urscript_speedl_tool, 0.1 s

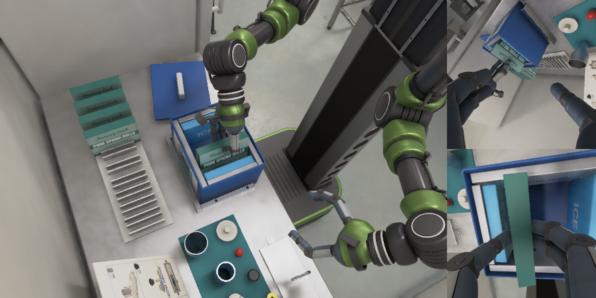R 69 795 416, -7 98 -17, -42 12 90, 19, tips 0 -18 144, 12 18 146, -12 18 146. L 237 700 202, -58 56 59, -47 36 -80, 74, tips 0 46 146, 12 -45 147, -12 -45 147. Base. Camera 1823, 8 89 45, 100 -9 0

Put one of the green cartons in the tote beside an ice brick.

speedl(in_tool([-0.010, -0.011, 0.086, 0.08, 0.07, 0.02]), a=5) # right
rq_move(245) # right
set_thumb([0.000, 0.000, 0.000]) # right
set_index([0.000, 0.000, 0.000]) # right
set_middle([0.000, 0.000, 0.000]) # right
speedl(in_tool([0.000, 0.000, 0.000, 0.00, 0.00, 0.00]), a=5) # left
rq_move(104) # left
set_thumb([0.000, 0.000, 0.000]) # left
set_index([0.000, 0.000, 0.000]) # left
set_middle([0.000, 0.000, 0.000]) # left
set_base([0.000, 0.000, 0.00])
